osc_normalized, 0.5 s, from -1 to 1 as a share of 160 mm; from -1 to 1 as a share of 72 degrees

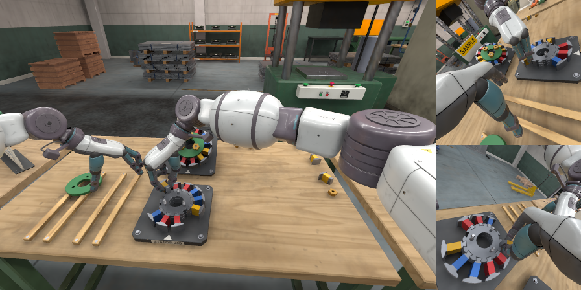R 705 207 71, -1 3 -100, -54 84 3, 0, tips 22 44 153, 26 72 155, 9 56 79. L 721 370 77, 1 -1 -100, -64 76 -1, 119, tips 21 14 152, 30 -128 154, 5 -130 154. Base. Head 4 32. Camera 238 6 519, 85 6 -53, 7 -100 0

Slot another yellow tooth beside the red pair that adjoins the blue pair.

[-0.001, -0.004, -0.044, 0.000, -0.007, 0.001, 1.00, 0.000, 0.000, 0.000, 0.000, 0.000, 0.000, 0.000, 0.000, 0.000, 0.000, 0.000, 0.000, 0.000, 0.000, 0.000, -1.00, 0.000, 0.000, 0.000, 0.000, 0.000, 0.000, 0.000, 0.000, 0.000, 0.000, 0.000, 0.000, 0.000, 0.000]
